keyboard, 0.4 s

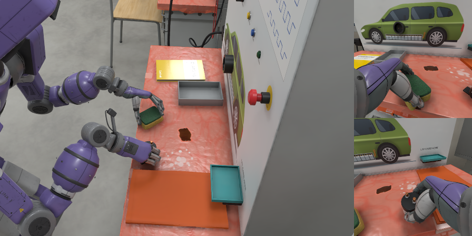R -62 914 824, 27 79 55, 90 0 -44, 46, tips 15 14 125, 21 75 126, 4 76 125, -12 71 122. L -68 926 1009, 36 81 -46, -89 15 -43, 77, tips 16 -3 127, 21 -93 127, 4 -97 125, -12 -95 121. Camera 1772, 3 68 74, 100 -4 0

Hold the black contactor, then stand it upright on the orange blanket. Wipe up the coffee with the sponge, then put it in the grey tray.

R> d7 r50 s16 e2 x15 thumb 0 2 -1 index 0 -3 -1 middle 0 -3 -1 ring 0 -4 0 L> d46 r22 s4 e2 z6 thumb 0 8 -2 index 0 -4 0 middle 0 -3 -1
